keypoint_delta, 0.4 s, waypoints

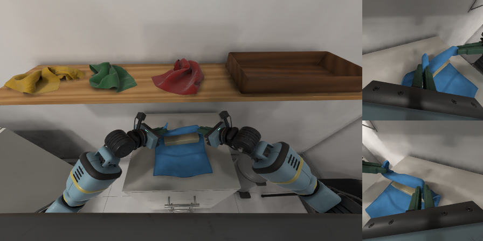R 95 461 346, -59 53 61, 72 1 69, 8. L -83 457 340, 55 52 65, 76 -1 -65, 5. Base. Head 0 49. Camera 1323, 0 75 66, 100 0 0

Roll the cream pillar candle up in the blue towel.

R499509476505505500499505494 L500514477496503502503503496 E500499
